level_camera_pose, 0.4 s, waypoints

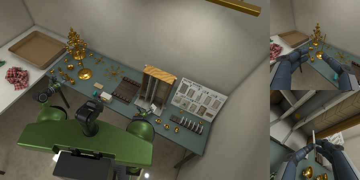R 232 1356 712, 71 21 67, 42 -89 -16, 0, tips 0 -9 145, 12 7 146, -12 6 146. L -513 1054 796, -12 35 93, 99 0 13, 34, tips 0 26 145, 12 -25 147, -12 -25 146. Base. Camera 2276, 5 83 56, 100 -6 0
R558839428571521567542411484000t500500500i500500500m500500500 L372764449488535593599500513034t500500500i500500500m500500500 B500500500

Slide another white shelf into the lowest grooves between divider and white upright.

R542844440569493572498400493000t500522488i500483492m500485492 L372764449488535593599501513034
